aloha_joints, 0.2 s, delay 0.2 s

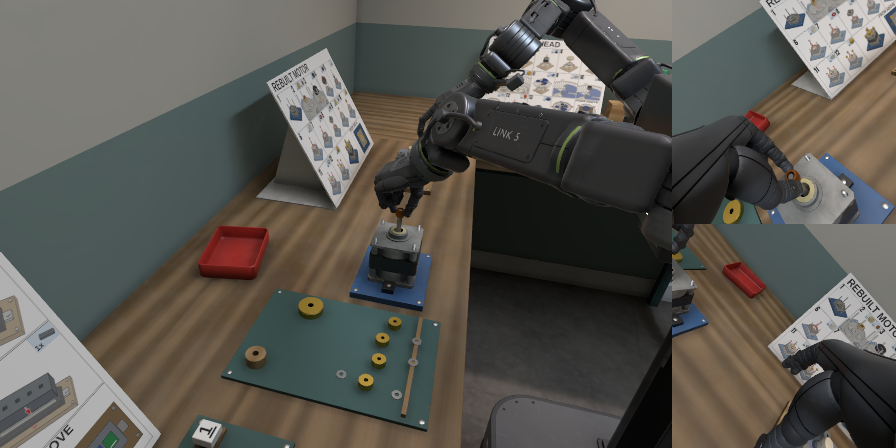R joints 132 47 -115 129 80 -65 75, 452 -118 173, 0 0 -100, 98 18 0, 81, tips 13 -11 103, 20 88 105, 6 90 105, -8 34 56, -18 33 50. L joints 124 54 -120 119 84 -46 59, 505 140 138, -6 -23 -97, -97 24 0, 3, tips 13 -28 105, 13 -50 105, 6 -37 55, -8 -35 49, -18 -33 45. Torso joints 640. Base. Camera 438 774 482, 23 -83 -51, -96 -27 2
[2.168, 0.947, -2.094, 2.069, 1.463, -0.806, 1.031, 0.04, 0.013, -0.028, 0.105, 0.013, -0.050, 0.105, 0.006, -0.037, 0.055, -0.008, -0.035, 0.049, -0.018, -0.033, 0.045, 2.299, 0.821, -2.009, 2.253, 1.393, -1.138, 1.301, 1.00, 0.013, -0.011, 0.103, 0.020, 0.088, 0.105, 0.006, 0.090, 0.105, -0.008, 0.034, 0.056, -0.018, 0.033, 0.050, 0.640, 0.000, 0.000, 0.000]

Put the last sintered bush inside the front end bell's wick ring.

[2.119, 0.948, -2.111, 2.081, 1.382, -0.773, 1.076, 0.00, 0.013, -0.036, 0.103, 0.014, -0.043, 0.103, 0.005, -0.037, 0.056, -0.008, -0.035, 0.049, -0.017, -0.033, 0.046, 2.299, 0.821, -2.009, 2.253, 1.393, -1.138, 1.301, 1.00, 0.013, -0.011, 0.103, 0.020, 0.089, 0.104, 0.006, 0.090, 0.105, -0.008, 0.034, 0.056, -0.018, 0.033, 0.049, 0.640, 0.000, 0.000, 0.000]
